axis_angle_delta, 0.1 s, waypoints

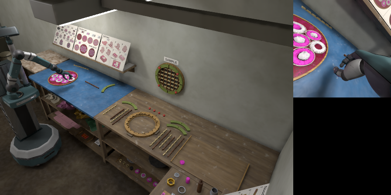R 165 535 101, 0 0 -100, 22 98 0, 10, tips 33 45 119, 21 72 121, 5 69 108. Base. Camera 2215 -581 1393, -50 64 -59, 79 61 -1

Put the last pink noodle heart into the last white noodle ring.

position: 0.0 -0.1 -0.1; gripper: 2.6; thumb: 0.5 -0.8 0.4; index: 0.0 0.5 0.2; middle: -0.1 1.2 0.5
base: 1.4 0.0 0.0
